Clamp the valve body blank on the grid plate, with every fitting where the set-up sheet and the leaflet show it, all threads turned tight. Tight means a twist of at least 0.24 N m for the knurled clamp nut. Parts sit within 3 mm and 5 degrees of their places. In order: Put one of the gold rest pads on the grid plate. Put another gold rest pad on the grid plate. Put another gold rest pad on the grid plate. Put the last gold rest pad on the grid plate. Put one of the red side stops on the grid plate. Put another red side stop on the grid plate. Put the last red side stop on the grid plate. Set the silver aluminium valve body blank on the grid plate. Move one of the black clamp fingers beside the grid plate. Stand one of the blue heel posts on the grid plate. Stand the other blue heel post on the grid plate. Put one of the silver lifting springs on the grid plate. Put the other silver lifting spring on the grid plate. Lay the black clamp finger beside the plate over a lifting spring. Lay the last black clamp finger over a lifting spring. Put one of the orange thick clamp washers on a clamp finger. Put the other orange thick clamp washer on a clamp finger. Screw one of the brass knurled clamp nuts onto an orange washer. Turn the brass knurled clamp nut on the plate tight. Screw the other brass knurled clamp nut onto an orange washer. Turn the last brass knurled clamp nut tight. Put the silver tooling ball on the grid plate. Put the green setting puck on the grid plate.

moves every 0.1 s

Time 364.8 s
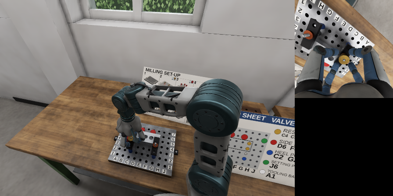C543 R477650334500600500405500530047t500467657i533500658m500533658r467500658e532556297 E514543

R500500499500448500500
R500500500500448500500
R500499500500447500500
R500500500500447500500
R500500500500448500500
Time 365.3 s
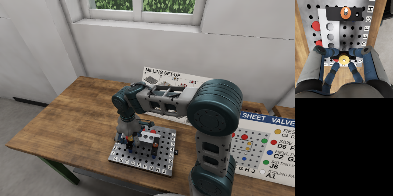C543 R477650334500600500422500438047t500467657i533500658m500533658r467500658e533557298 E514543

R500500500501448500500
R500500500501447500500
R500500500500451500500t500509500i490500500m500490500r510500500
R500499500500462500500t500511500i489500500m500489500r512500500
R500500500500474500500t500501500i497500499m500496499r503500499
